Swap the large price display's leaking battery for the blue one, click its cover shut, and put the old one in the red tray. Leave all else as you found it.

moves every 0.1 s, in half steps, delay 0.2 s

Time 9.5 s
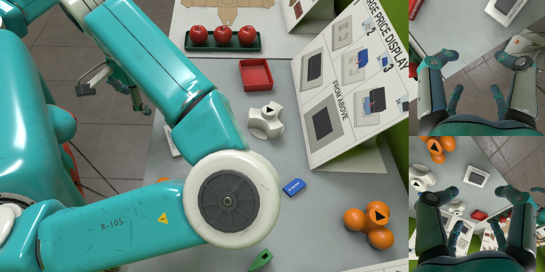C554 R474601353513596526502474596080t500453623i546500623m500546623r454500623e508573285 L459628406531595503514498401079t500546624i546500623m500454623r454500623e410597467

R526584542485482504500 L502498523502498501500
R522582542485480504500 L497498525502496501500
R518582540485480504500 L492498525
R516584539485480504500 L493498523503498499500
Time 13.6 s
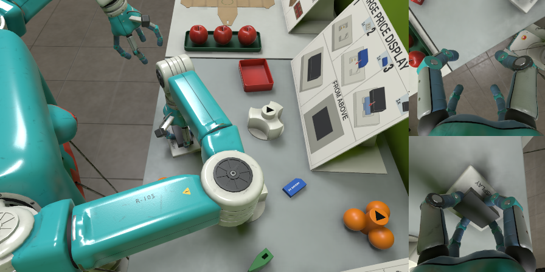C554 R485662370500600500468500595061t500464622i524500622m500538623r476500622e510606302 L457628418531595507518501402079t500546624i546500623m500454623r454500623e401597472

R497512496512502495500
R497512496512500495500i460500470
R499510497512500495500
R499506497
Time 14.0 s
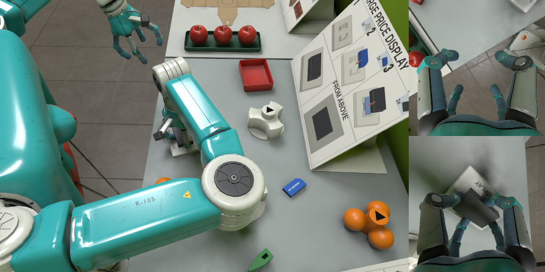C554 R485663370503600505468496595061t500464622i524500621m500538623r476500622e510606300 L457628418531595507518501402079t500546624i546500623m500454623r454500623e401597472

R499500497504500502500
R498494499t500536483i461501472r541501468
R498488499
R498478499
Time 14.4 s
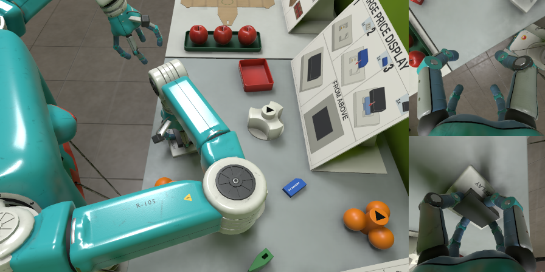C554 R485662370505600508468494594061t500464621i524500621m500538623r476500622e510606299 L457628418531595506517501402079t500546624i546500623m500454623r454500623e401597472

R498472499
R498470499
R501474498
R501484498
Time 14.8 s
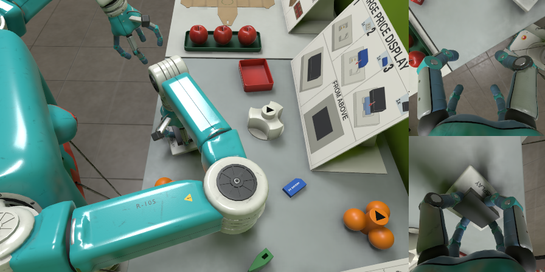C554 R485659370504600509468493594061t500464622i524500621m500538623r476500622e511605299 L458628418531595507517501402079t500546624i546500623m500454623r454500623e401597472

hold
hold
R497510501495500502500
R497522501489500504500
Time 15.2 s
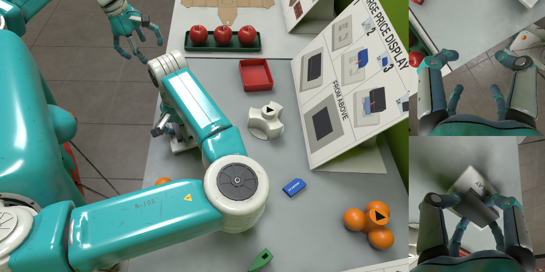C554 R485656369505599509468493594061t500464622i524500621m500538623r476500622e511603299 L458628418531595507518501402079t500546624i546500623m500454623r454500623e401597472

R499526502488500507500i461501472m500451470r540501469
R499524502488500505500i461501472r540501469
R498514499i461501472r540501469
R498502499497500501500i461501472r540501469
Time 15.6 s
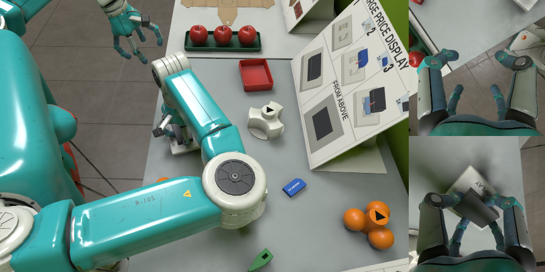C554 R485660370501600503468498595061t500464622i524500621m500538623r476500622e510605301 L457628419531595507518501402079t500546624i546500623m500454623r454500623e401597472

Ri461501472m499451469r540501469
Ri461501472r540501469
Ri461501472r540501469
R498502499499500497500i461501472r540501469
